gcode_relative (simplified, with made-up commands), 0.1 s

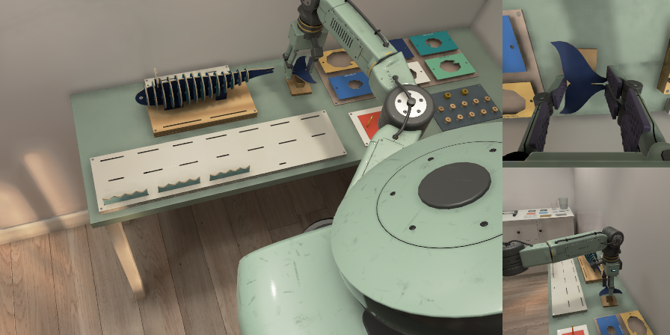R 823 -219 61, 0 0 -100, 8 100 0, 52. Base. Camera 48 266 971, 47 -24 -85, -31 -94 9

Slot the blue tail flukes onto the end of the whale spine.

G91 G1 X-2.9 Y10.1 Z18.0 A-0.1 B0.0 C1.0 S45.7
